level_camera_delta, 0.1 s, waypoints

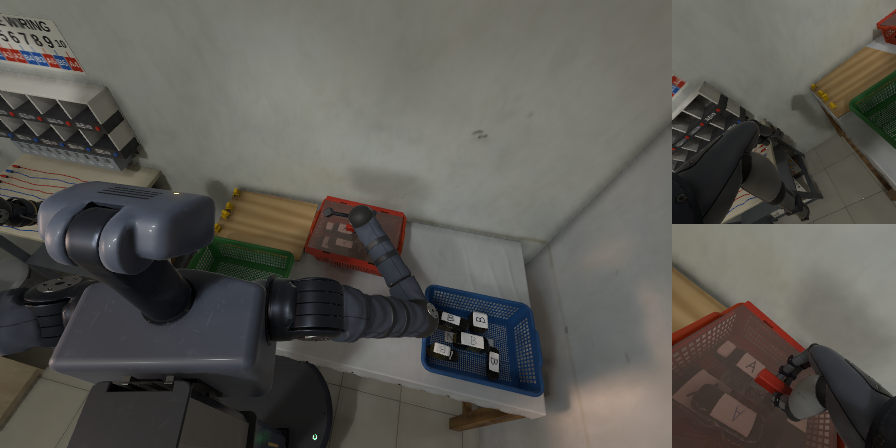R 94 911 661, 1 100 0, 21 0 98, 12, tips 16 33 124, 23 60 125, 7 59 125, -10 43 55, -22 42 50. L -667 708 503, 0 100 0, -19 0 -98, 96, tips 15 12 123, 21 -106 124, 4 -106 125, -13 -107 122, -28 -104 102. Base. Camera 1780, 1 80 60, 100 -2 0

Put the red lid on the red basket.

R499500494499500500489t503532486i497482492m498484491r500499500l500500500 L500499499 B500500500
